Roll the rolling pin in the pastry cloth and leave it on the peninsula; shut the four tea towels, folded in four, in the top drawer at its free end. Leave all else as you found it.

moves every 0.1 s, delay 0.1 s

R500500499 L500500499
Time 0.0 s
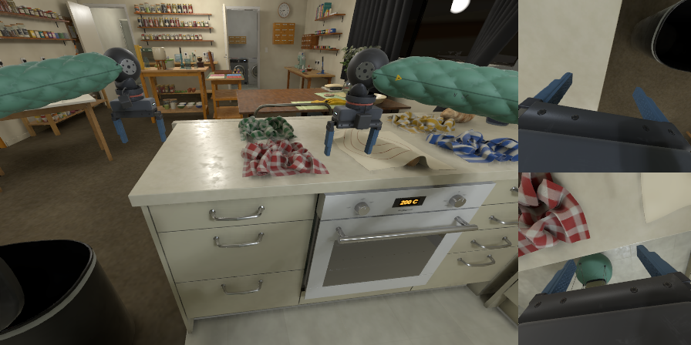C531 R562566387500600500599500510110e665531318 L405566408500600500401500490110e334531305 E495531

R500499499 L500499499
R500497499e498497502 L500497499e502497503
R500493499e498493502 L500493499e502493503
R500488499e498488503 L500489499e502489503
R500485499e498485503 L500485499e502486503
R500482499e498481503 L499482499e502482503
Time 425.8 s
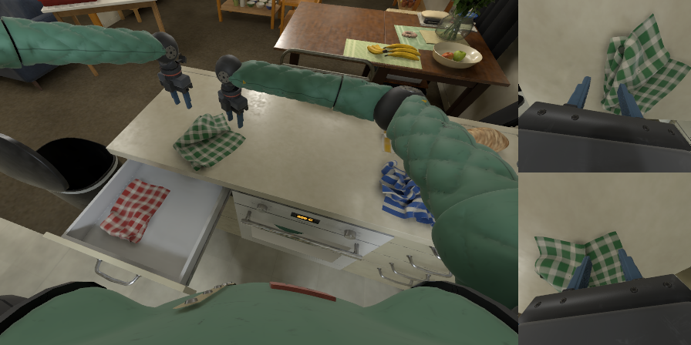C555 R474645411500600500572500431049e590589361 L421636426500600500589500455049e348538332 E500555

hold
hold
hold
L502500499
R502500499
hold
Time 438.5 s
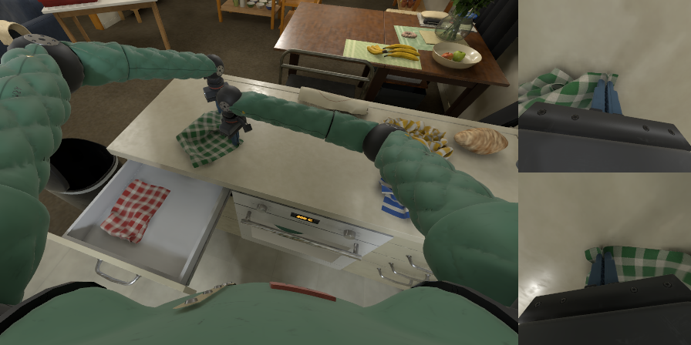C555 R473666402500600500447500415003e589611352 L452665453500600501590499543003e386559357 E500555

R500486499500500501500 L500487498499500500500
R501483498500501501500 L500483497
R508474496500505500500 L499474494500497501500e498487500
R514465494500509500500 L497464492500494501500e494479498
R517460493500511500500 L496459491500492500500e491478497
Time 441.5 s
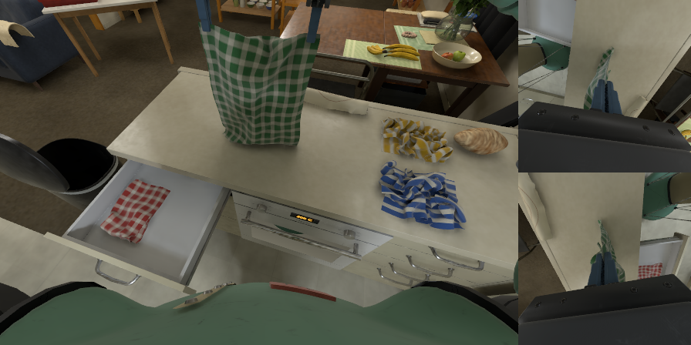C555 R531559392499600500481500402003e643532341 L464558406500600500519500598003e362496332 E500555

R526469500500489500500e510482487 L518468476499489500500e511481497
R524472501500490499500e509477486 L516471478499490500500e510483497
R514482500500494499500e504480491 L510483486500494500500
R504493499 L503494494
hold
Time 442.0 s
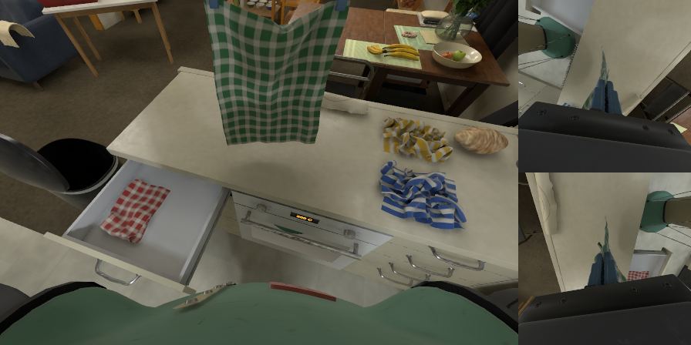C555 R543544394500600500498500400003e649520334 L473543395500600500502500600003e365486329 E500555

hold
hold
L499500498500499500500
R499499497
R498499497
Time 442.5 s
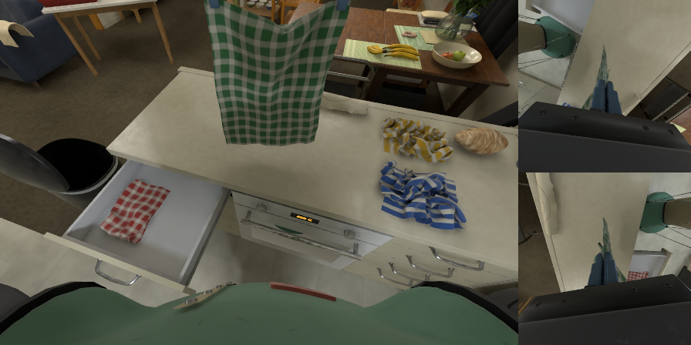C555 R543544394500600499498499400003e649519333 L473543395500600499501501600003e366486328 E500555

hold
hold
hold
L500500498
hold
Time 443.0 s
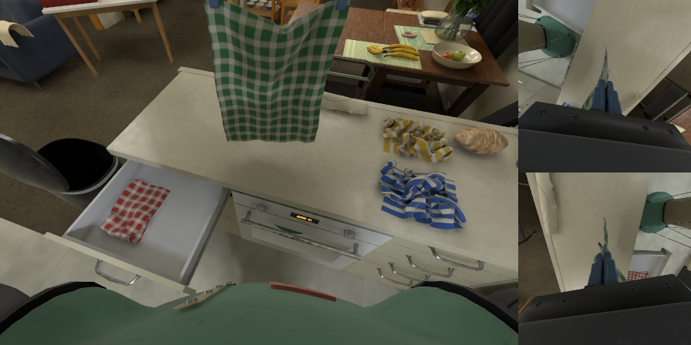C555 R543544393500600499498499400003e649519333 L473544395500600499501501600003e366486329 E500555

R501500498 L497500498
R504500498 L495500498
R505501498501499501500 L493501498
R505501498 L494501498
R505500499500500500500 L494501498
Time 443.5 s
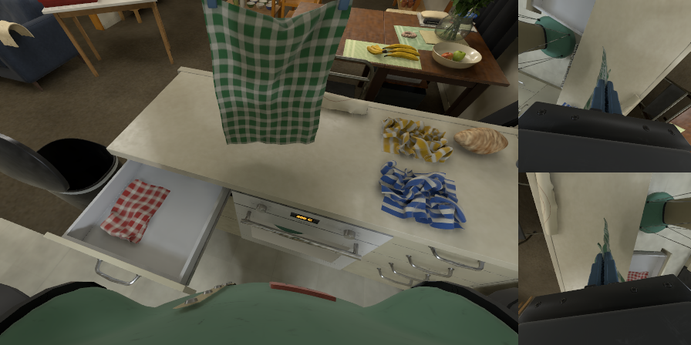C555 R544544393500600500499500400003e650520332 L471543395500600499501501600003e365487328 E500555

R504500499 L494500498
R504500499 L493500498
R504500498 L493501498
R504500498 L493501498
R505500498 L493500498
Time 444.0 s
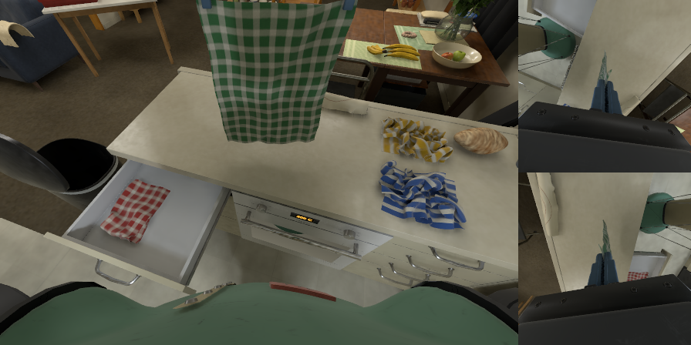C555 R547544393499600500498500400003e652520331 L468544395500600499501501600003e362488327 E500555

R499500499 L501500499
hold
R499501499
hold
hold
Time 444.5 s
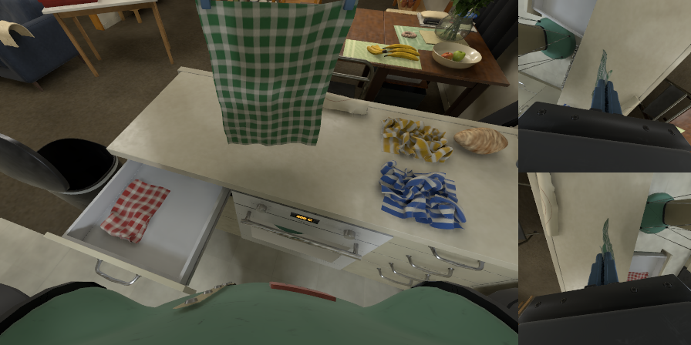C555 R547544394499600500498500400003e652521331 L468544395500600499501501600003e362488327 E500555

hold
hold
hold
hold
hold
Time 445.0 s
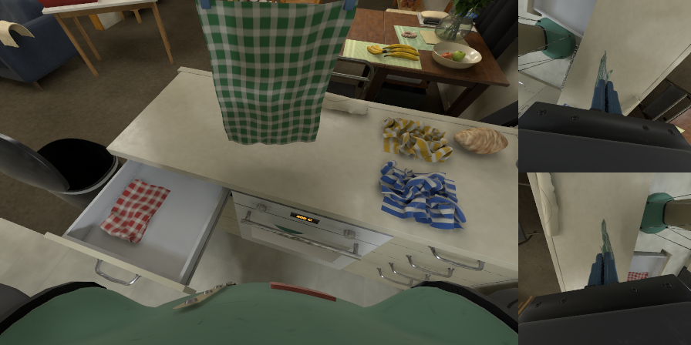C555 R547544393499600500498500400003e652521331 L468544395500600499501501600003e362488327 E500555

hold
hold
hold
hold
hold
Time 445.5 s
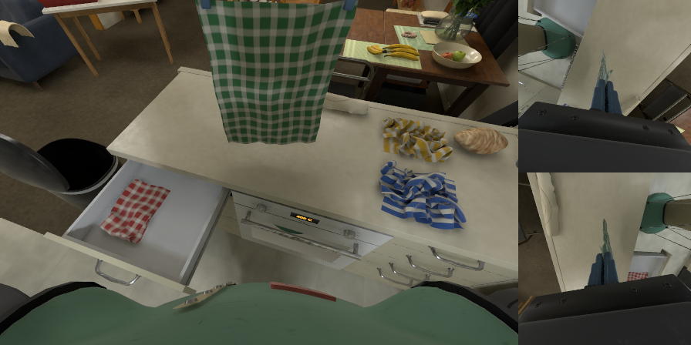C555 R547544393499600500499500400003e652521331 L468544395500600499501501600003e362488327 E500555

hold
hold
hold
hold
R507500503500494500500 L513500488501495500500
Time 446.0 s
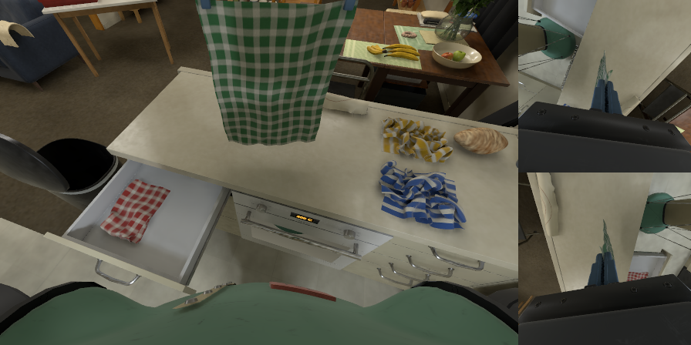C555 R547544393499600500499500400003e652521331 L468544395500600499501501600003e362488327 E500555

R515499508500488500500 L526499478501489500500
R521499510500486500500 L533499474500486500500e520485505
R521499510501486499500 L533499474500486500500e521484505
R520499510501485499500 L533499473500485500500e522485506
R518499510501485500500e504496495 L532500473500485500500e523486506
